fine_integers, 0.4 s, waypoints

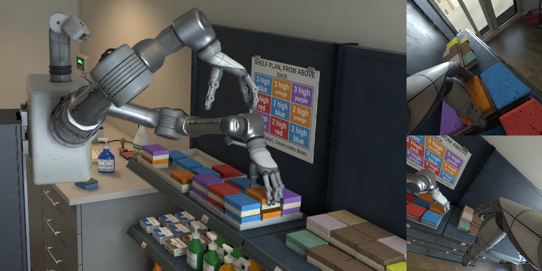R 466 -315 417, 0 0 -100, 100 0 0, 104, tips 9 -10 133, 25 112 135, 7 113 135, -11 113 131. L 652 -136 79, -2 -1 -100, -21 98 -1, 95, tips 9 6 134, 24 -105 136, 7 -104 135, -11 -105 131. Base. Camera -84 -1800 733, 30 92 -25, 95 -30 3
46554,-31452,41652,-22205,-22205,21,10370,876,-997,13307,2490,11224,13492,653,11268,13535,-1139,11307,13135,65231,-13640,7894,3302,-31063,130,9482,926,639,13395,2447,-10537,13574,661,-10388,13540,-1124,-10460,13149,0,0,0

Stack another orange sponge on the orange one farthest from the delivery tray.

46533,-31478,41653,-22205,-22204,20,10370,877,-993,13308,2491,11221,13493,655,11266,13535,-1140,11305,13136,65178,-13638,6835,3293,-31084,146,9695,926,740,13395,2447,-10687,13574,661,-10489,13540,-1124,-10610,13149,5,2,1
